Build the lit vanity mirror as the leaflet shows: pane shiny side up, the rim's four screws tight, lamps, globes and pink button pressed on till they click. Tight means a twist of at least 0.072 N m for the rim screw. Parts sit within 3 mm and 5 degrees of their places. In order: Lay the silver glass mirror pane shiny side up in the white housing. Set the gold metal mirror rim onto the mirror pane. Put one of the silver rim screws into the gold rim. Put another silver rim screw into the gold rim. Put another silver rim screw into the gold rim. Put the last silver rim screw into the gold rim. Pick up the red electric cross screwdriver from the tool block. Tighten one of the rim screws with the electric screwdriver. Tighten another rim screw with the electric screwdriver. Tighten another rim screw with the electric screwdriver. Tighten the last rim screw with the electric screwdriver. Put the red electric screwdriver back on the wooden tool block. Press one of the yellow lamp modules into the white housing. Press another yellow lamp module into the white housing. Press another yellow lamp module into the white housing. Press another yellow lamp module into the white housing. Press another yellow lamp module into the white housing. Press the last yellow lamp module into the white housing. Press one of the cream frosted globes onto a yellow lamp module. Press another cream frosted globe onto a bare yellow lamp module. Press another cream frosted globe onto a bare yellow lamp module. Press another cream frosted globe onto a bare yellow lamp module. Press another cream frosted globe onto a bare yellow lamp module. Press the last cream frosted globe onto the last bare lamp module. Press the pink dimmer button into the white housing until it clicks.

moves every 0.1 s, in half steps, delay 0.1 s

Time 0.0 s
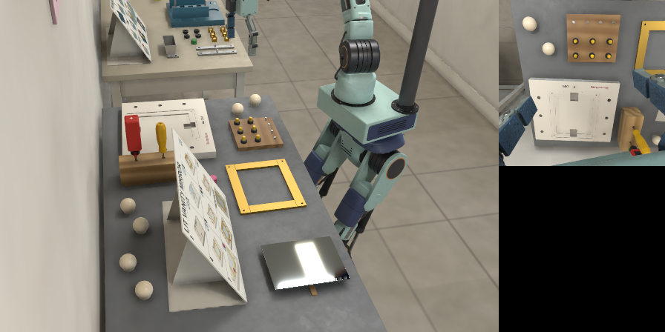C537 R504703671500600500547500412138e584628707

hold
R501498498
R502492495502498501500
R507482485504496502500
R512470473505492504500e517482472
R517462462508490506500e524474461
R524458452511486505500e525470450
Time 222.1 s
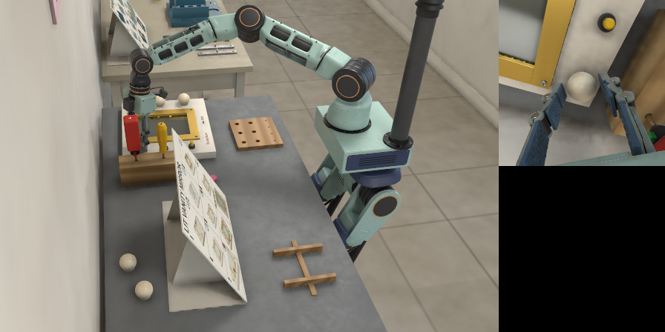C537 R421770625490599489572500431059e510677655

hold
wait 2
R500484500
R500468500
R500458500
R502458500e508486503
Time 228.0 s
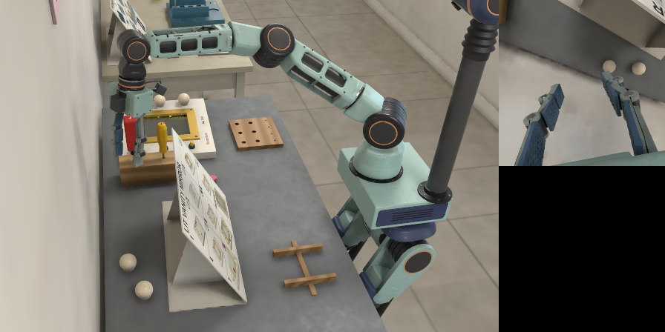C537 R433722532489598485579499439062e522659575

R500574433498494502500
R499576435498494502500e484528488
R499576435498494502500e482532485
R499576435498494502500e483532477
R499576435498494502500e484534473
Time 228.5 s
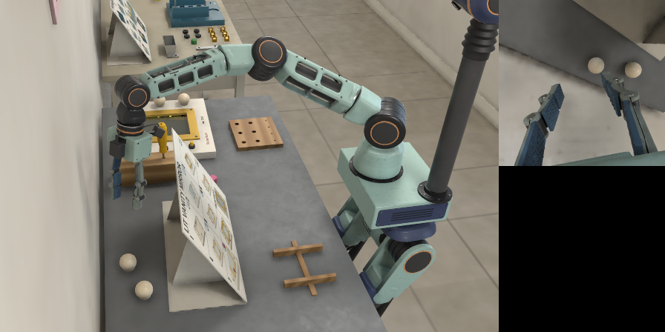C537 R433742514489598483582499443062e517667569

R501576439500494502500e483538475
R499576453500496502500
R499576465498498502500
R498560484
R501542494
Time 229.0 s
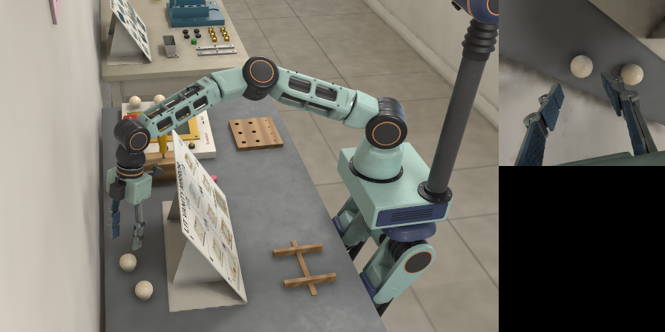C537 R433762503489598482584500446062e513677564

R500520500
hold
hold
hold
hold
R502520498
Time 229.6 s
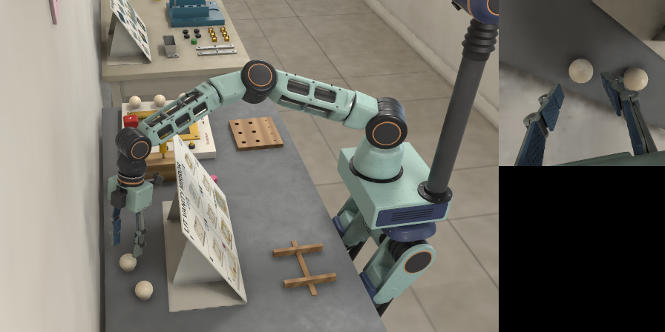C537 R433765503488598481584500446062e513678564

R502540498
R500546498502498500500
R500540498
R500534498
R500530500
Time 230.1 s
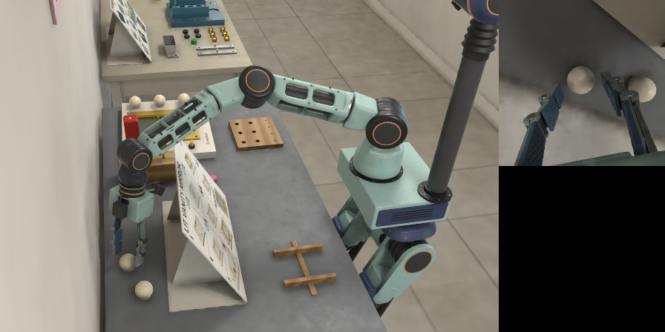C537 R434774503489598482585500447062e512683563

R500518500
R500504500
hold
R500500500500500500460
R500500500500500500460
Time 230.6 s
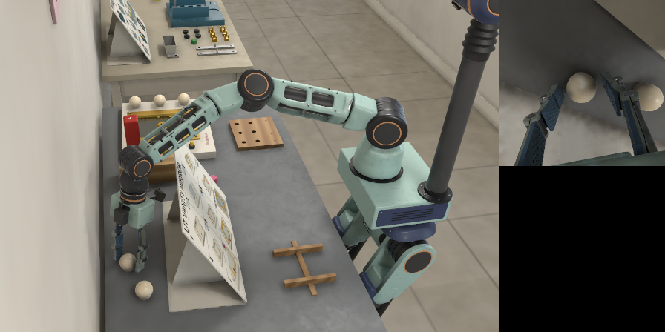C537 R433778503488598482585500447060e511684563

R500500500500500500460
R500498500500500500460
R500500500498500500490
R500500500498500500490
R500500500500500500490
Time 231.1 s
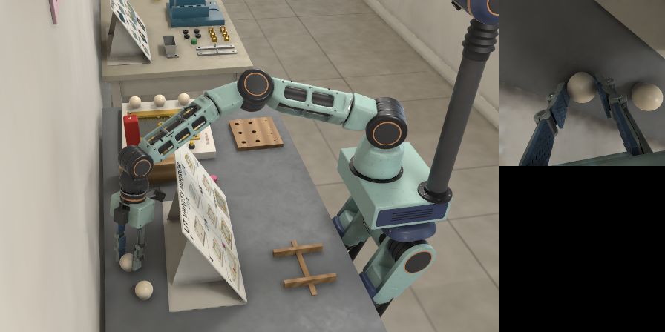C537 R434778503489598481585500447041e511684563

hold
hold
hold
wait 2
R500482500500498502500
R502462502500494502500e506484515
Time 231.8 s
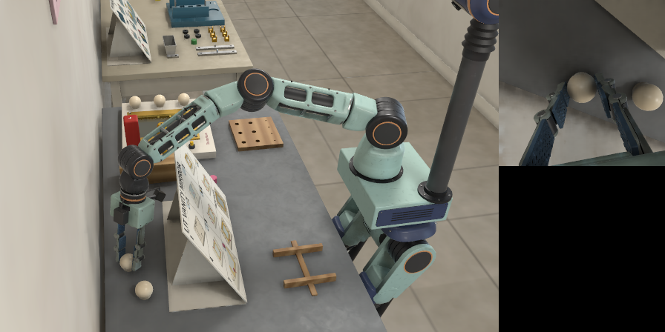C537 R434777503488598482585500447041e512683563

R505446507499488504500
R505444509497482506500
R503440508497482504500
R503438507500484502500
R499438506500486502500
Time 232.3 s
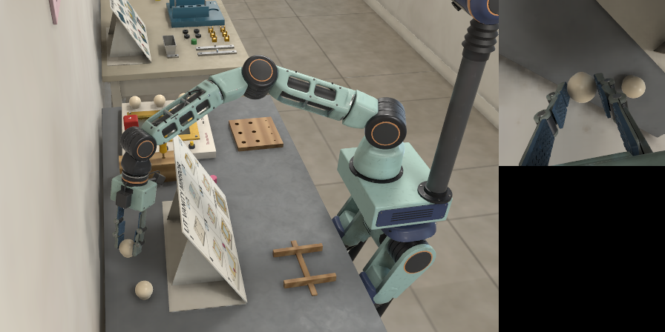C537 R434762504487597479591503458041e514675569

R499438508500488502500
R499438510500494500500
R501440510500502498500
R500440512500510498500
R500440514500514498500e510476501
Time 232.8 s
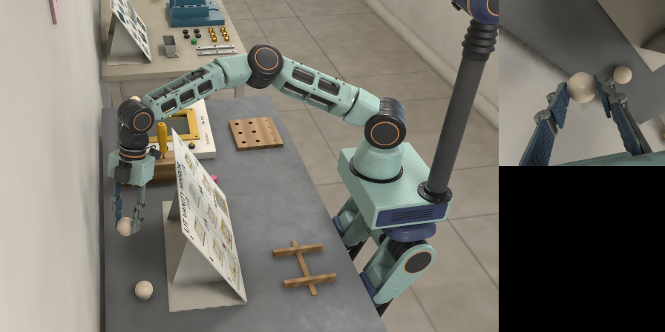C537 R434746507487597478593504463041e517667569

R501442518500518498500e512474504
R502446525501524496500e514472504
R506444531501528496500e517468507
R504444541501530496500e521468511
R508446560501530496500e523466522
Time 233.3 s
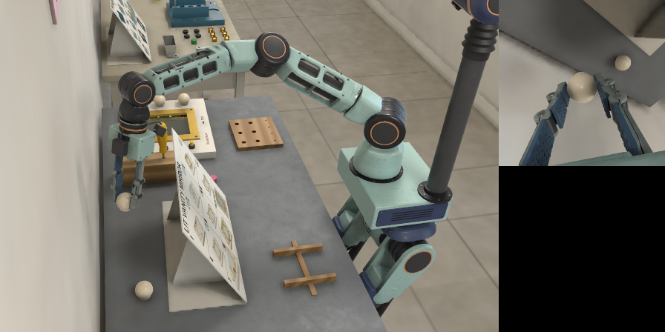C537 R435730514485597481583502444041e522659571

R507448580501532496500e530462533
R509456594500528498500e532466543
R509466602500524498500e533474549
R511476607500520498500
R511484605500514498500
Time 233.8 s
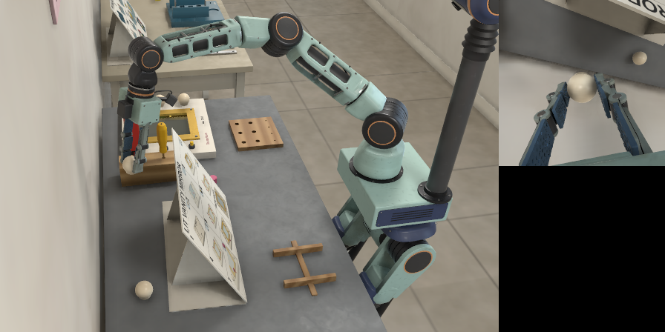C537 R436718538483597486565501424041e531651584

R509490606500512498500
R509496606500512498500
R511498609502510500500e527498548
R511498609502510500500
R511500609500510500500
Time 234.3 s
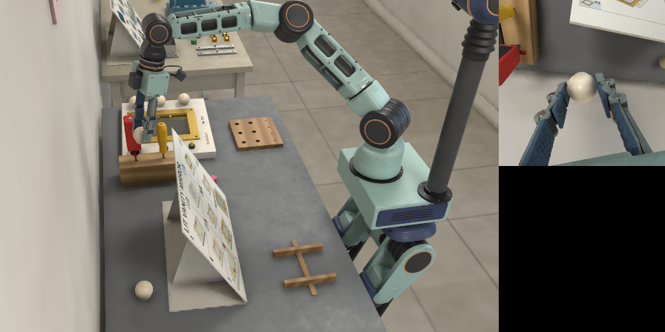C537 R439716567481598488556501417041e538649596

R509504608500510498500
R508506610500510498500
R509510608500510500500
R509516608502510500500e512520540
R507524604502508500500
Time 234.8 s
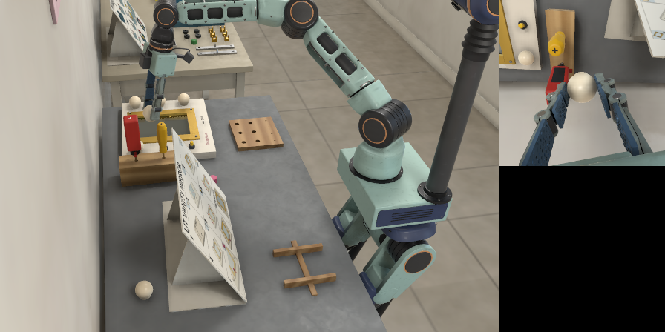C537 R441717597481598489548500412041e542652607

R503536602500508500500
R507550594500508500500
R507570578500508500500
R507586562502506500500
R506596543502504500500
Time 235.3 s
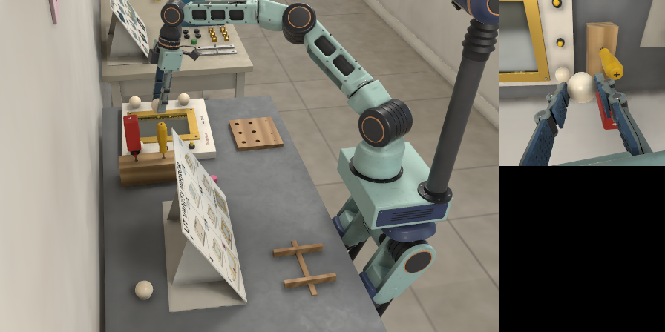C537 R442731621481598490542499409041e543661615

R506602531502504500500e504542531
R505600523e504540527
R504596517500502502500e501536520
R503574510500502502500e500528514
R503548507e499520510
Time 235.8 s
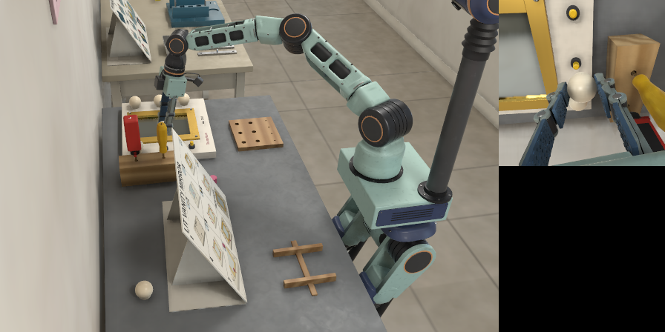C537 R444758628480598491540500408041e543671621

R504522503
hold
hold
hold
hold
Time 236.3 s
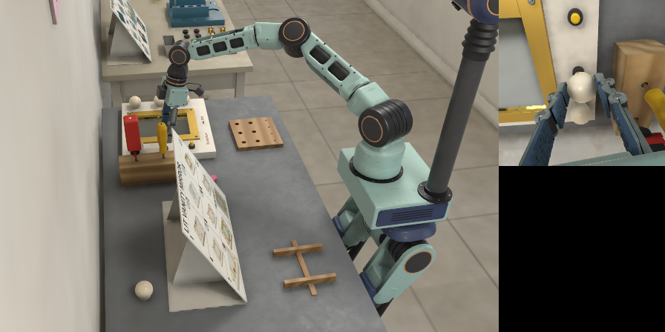C537 R444762628480598491539500408041e543672622

R495512503
R491522505
R493526503
R498524502
R500522500
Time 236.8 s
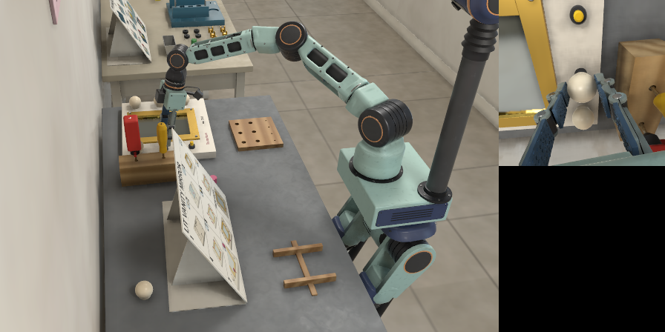C537 R443767629480598491539500408041e541676622

R500524500
R500524500
R500520500
R498514500
hold
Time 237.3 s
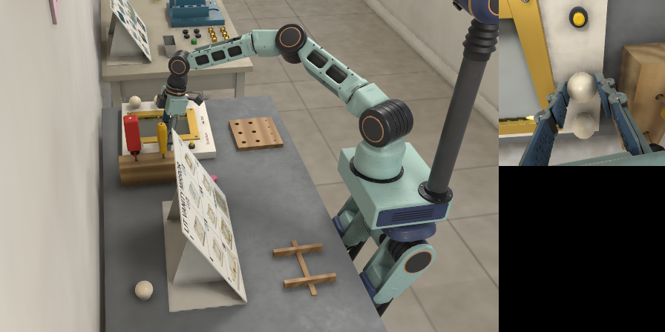C537 R443771629479597491539500408041e541678622

R498506500
R498498500
hold
R498496500
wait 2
R498498500500500500517
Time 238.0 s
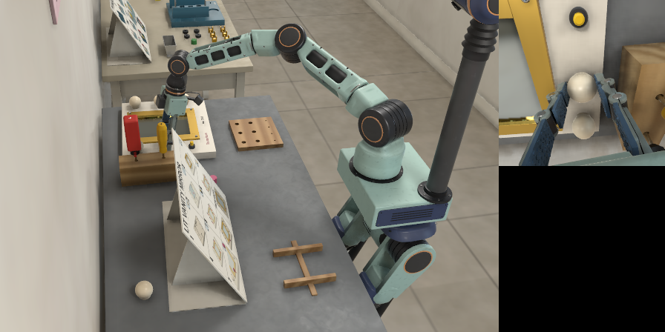C537 R443771629480598492539500408041e541677622

hold
R498500502
hold
hold
hold
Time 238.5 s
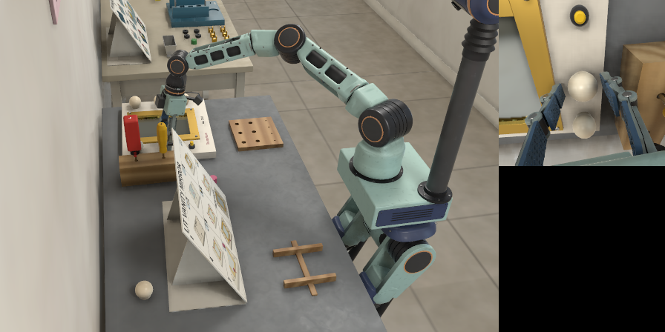C537 R443771629480598492539500408059e540677622

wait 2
R500482500
R500464498
R502452498
R502452500500498500500
R500434502500494500500e505480497
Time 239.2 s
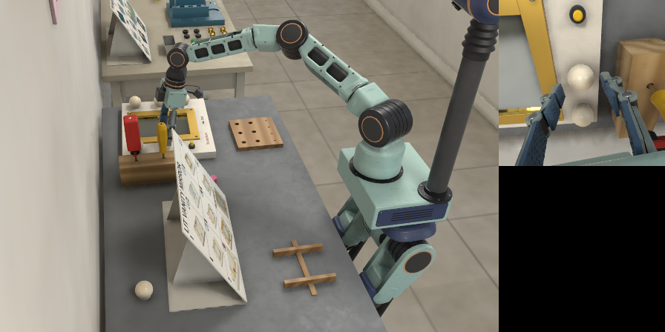C537 R443761629480598492540501408059e542672621

R498418500500490498500e503482492
R500400498500486498500
R500394498500482498500
R501392496500482500500
R501390492500482500500
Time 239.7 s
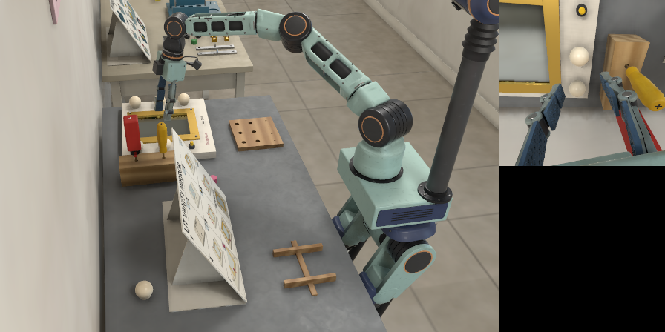C537 R443735629481598490552501414059e542665617

R501392480500482498500
R499400464500480498503
R501416439500478498500
R502430419502478498500
R502454405502478498500e501470476
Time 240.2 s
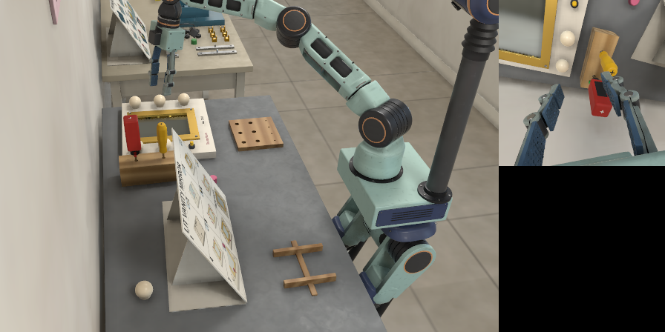C537 R443710617484598487567501426062e539657607

R501472395500480500500e505472482
R501488393500482500500e505474480
R500496387500482500500
R500502387500484498500
R500502389498484498500
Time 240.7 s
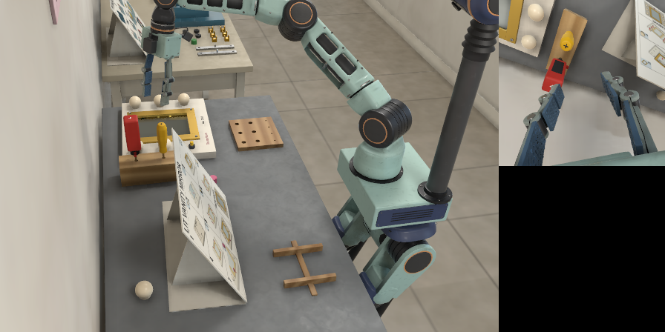C537 R444706587487598486579501439062e540650601

R502500391498484500500
R502500387500482500500e486492470
R500500389500482500500
R500502389500484500500
R500502389500484500500
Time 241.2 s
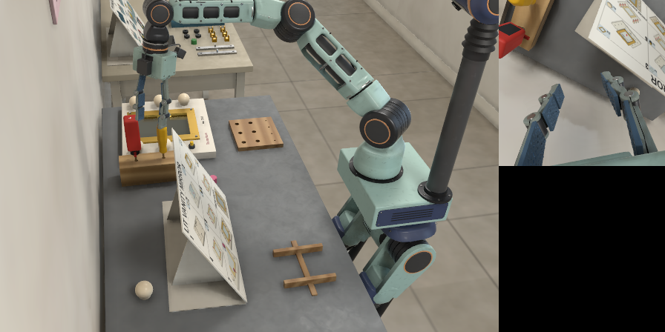C537 R445706557490598485588501452062e536648591

R502500389500484500500
R500502387498482498500e471512451
R500502387500482500500e469516447
R499508393500484500500
R504512391500482500500
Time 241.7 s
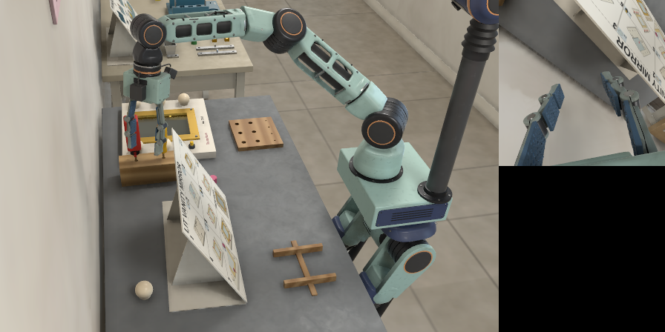C537 R445707526494598484594501467062e528651576

R501520393500480500500
R499530395500480500500
R500544399500478500500
R502556405500480500500
R500568413500484500500
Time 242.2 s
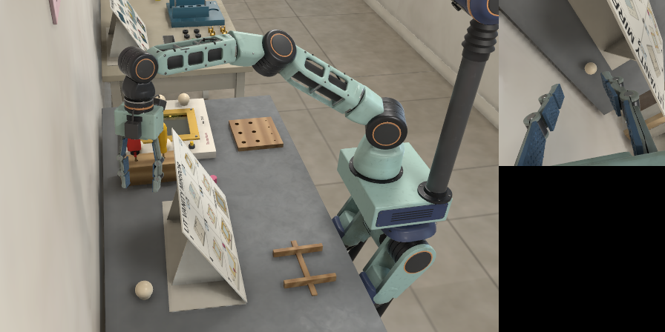C537 R446717498498599484599500485062e521659558

R499578423500490500500e479544461
R499588437e481544475
R499598449e482542483
R500604462500500502500e483542491
R498606471
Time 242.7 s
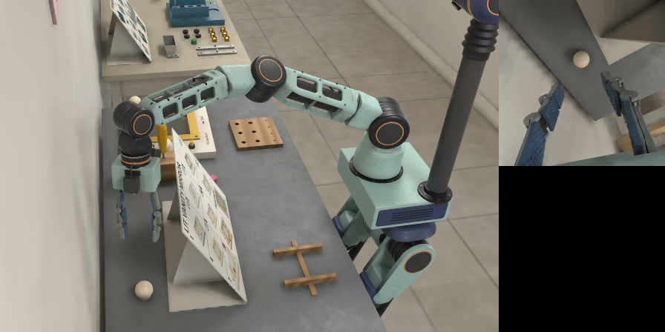C537 R447742482499599484600500490062e516671549

R498602484
R499594492
R500574498
R500550500
R500524500
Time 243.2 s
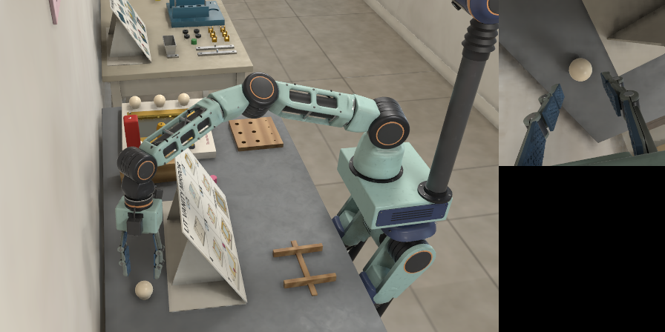C537 R447764480498599484600500490062e513680549

hold
hold
hold
hold
R500520500
R500540500
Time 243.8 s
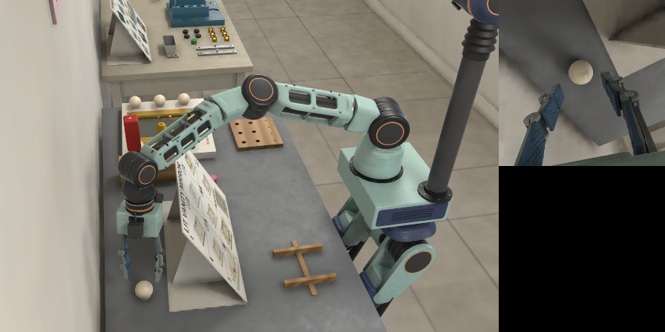C537 R447766480498599484600500490062e512681549

R498546498
R498540500
R500534500
R500530500
R500516500
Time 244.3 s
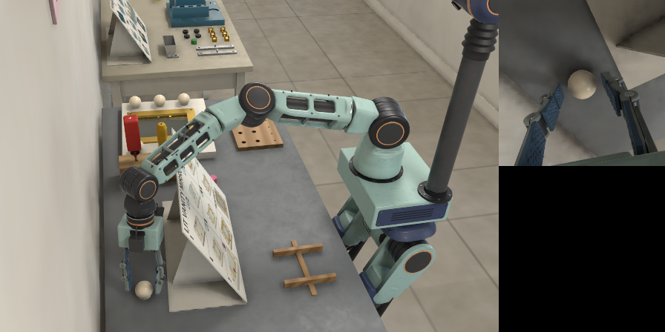C537 R446777480498599484600500490062e511686548

R500506500
hold
R500500500500500500460
R500500500500500500460
R500500500500500500460
R500500500500500500460
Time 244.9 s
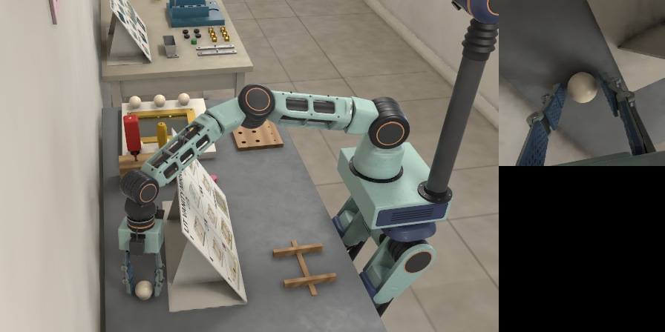C537 R447778479498599484600500490044e511687548

R500500500500500500490
R500500500500500500490
R500500500500500500490
hold
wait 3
R499482504e501496510
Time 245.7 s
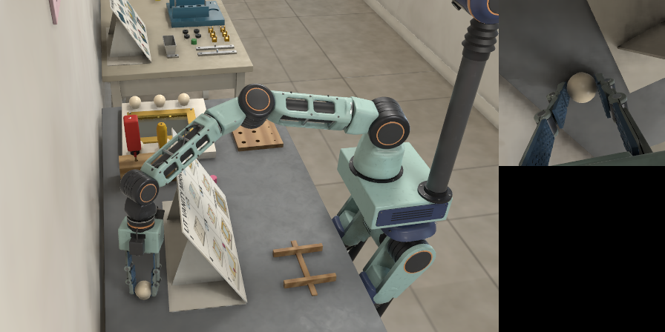C537 R446778480498599484600500490041e511687548

R496464512500502500500
R493452523500506498500
R489450531501508496500
R489448535501508496500
R491450535501506496500
